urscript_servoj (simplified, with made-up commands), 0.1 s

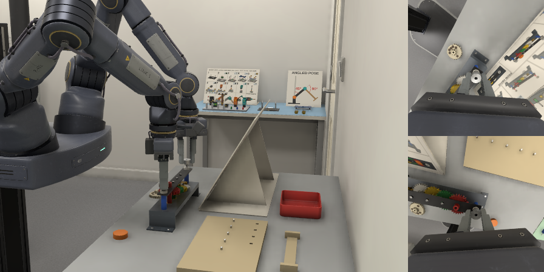R joints 20 54 42 109 -70 58 -133, 428 -117 894, 0 0 -100, 32 -95 0, 22. L joints -50 59 -50 109 38 37 104, 426 106 899, 0 0 -100, 86 52 0, 22. Torso joints 580. Base. Camera 790 -1205 1257, -23 95 -21, 97 23 1
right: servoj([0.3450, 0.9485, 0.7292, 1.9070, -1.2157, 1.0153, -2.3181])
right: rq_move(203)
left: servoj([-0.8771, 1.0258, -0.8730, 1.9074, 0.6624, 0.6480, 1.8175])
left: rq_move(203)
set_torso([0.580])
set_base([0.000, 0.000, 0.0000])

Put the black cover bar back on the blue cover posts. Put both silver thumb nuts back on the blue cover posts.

right: rq_move(222)
left: servoj([-0.8751, 1.0297, -0.8679, 1.9086, 0.6664, 0.6414, 1.8166])
left: rq_move(222)
set_base([0.000, 0.000, 0.0006])
